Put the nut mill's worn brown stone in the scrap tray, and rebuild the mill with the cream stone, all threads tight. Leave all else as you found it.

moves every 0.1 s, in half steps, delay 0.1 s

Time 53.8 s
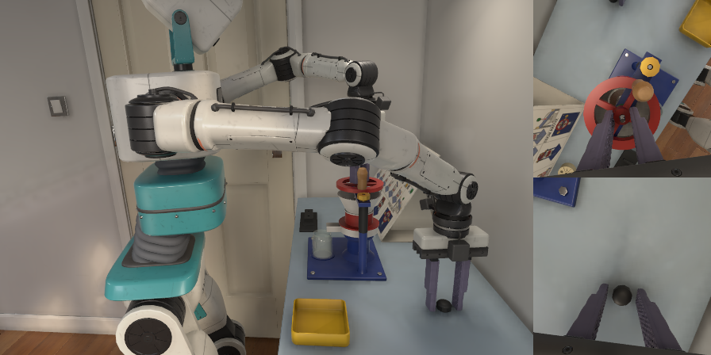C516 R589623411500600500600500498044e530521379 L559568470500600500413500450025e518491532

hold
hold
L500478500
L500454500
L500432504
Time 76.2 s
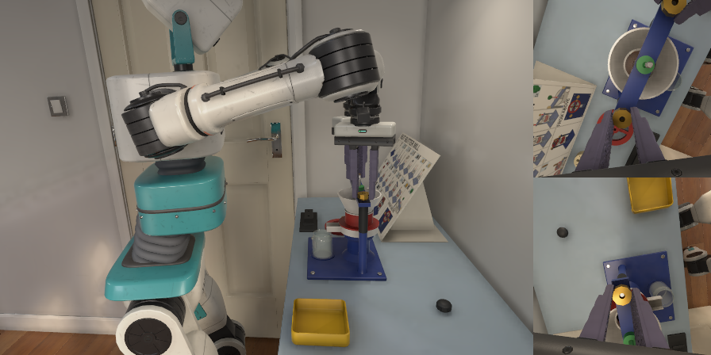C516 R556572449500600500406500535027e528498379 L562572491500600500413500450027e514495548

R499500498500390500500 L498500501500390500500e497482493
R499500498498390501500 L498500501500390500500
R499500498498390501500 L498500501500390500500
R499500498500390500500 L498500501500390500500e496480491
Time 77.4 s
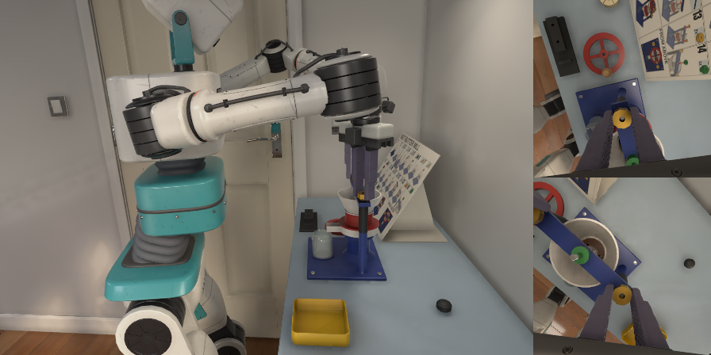C516 R556572449500600500555500417027e530505378 L562572491500600500599500488027e511483543

R500500500500476500500 L499500498500476500500
hold
R500500500500508500500 L501500502500510500500
R500500500500548500500 L501500502500548500500
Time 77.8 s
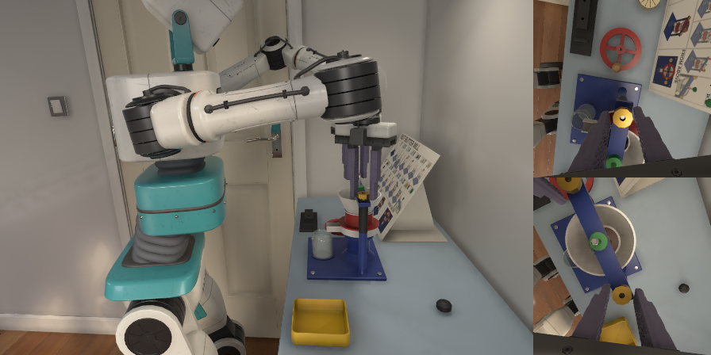C516 R556572449500600500577500436037e530506378 L561572491500600500598500518037e511481541

R500500500500590500500 L500500500500588500500e503514512
R500500500500608500500 L500500500500608500500
R500498500500610500500e498486501 L500500500500610500500
R500500500500610500500 L500500500500610500500
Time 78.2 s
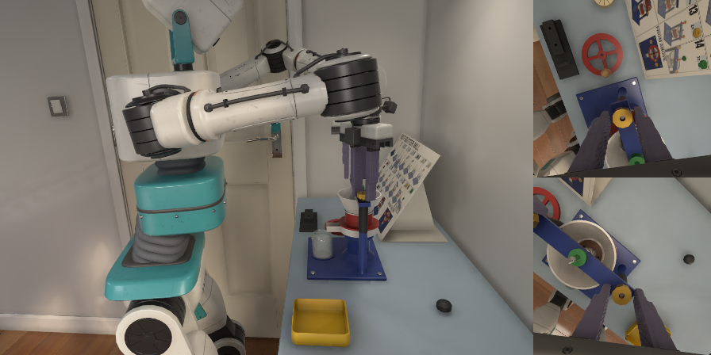C516 R556572449500600500531500405037e530505378 L561572491500600500593500463037e512484544

R500500500500610500500 L500500500500610500500e503516507
R501500502500610500500 L500500500500610500500
R500500500500610500500e498484505 L500500500500610500500
R500500500500610500500 L500500500500610500500e504514505
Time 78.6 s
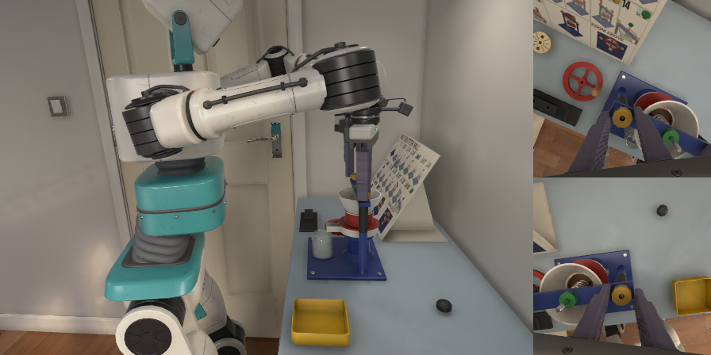C516 R556572449500600500450500413037e529503379 L561572491500600500535500406037e512489546

R500498500500610500500 L500500500502610499500
R500500500500610500500 L500500500502610499500
R500500500500610500500 L500502500501610502500e503514503
R500500500500610500500 L502500499500610500500
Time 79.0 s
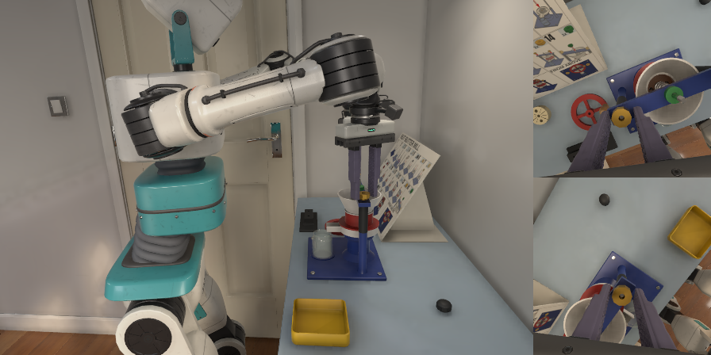C516 R556572449500600500402500479037e529499379 L561572491500600500454500411037e513493548

R500500500500610500500 L500500500500610500500
R500500500500610500500 L500500500500610500500e502514506
R500500500499610498500 L500500500500610500500
R500500500499610498500 L500500500500612500500
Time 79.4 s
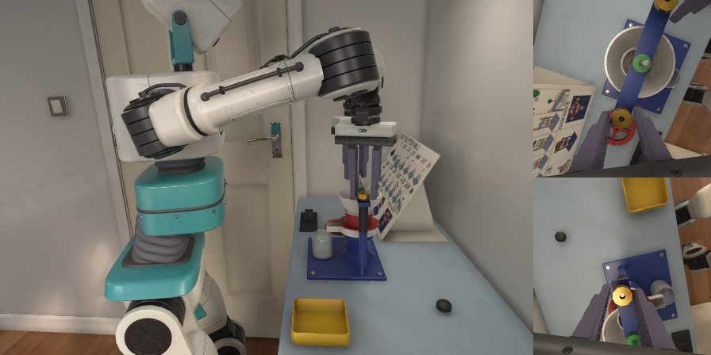C516 R556572449499600500419500558037e528497380 L561572491500600500403500475037e514496549

R500500500500610500500e495482504 L500500500500612500500e501510502
R500500500500610500500 L500500500502610499500
R500500500500610500500 L499500498500610500500
R498500501500610500500 L499500498500610500500e500508504
